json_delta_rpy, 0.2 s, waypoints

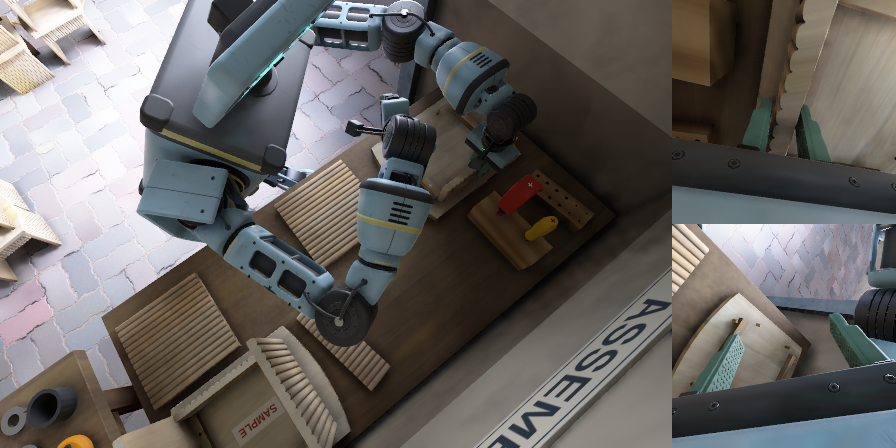R 405 17 249, -19 68 -71, -19 68 71, 92. L 655 34 77, 1 -1 -100, -72 69 -1, 25. Base. Camera 407 -447 880, -11 32 -94, 98 16 -6

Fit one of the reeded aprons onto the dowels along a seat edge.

{"right": {"position": {"x": 0.1, "y": 0.0, "z": -0.1}}, "left": {"position": {"x": -0.4, "y": 0.2, "z": 23.7}, "rotation": {"roll": 0.1, "pitch": 0.1, "yaw": 0.0}, "grip": 0.30}}
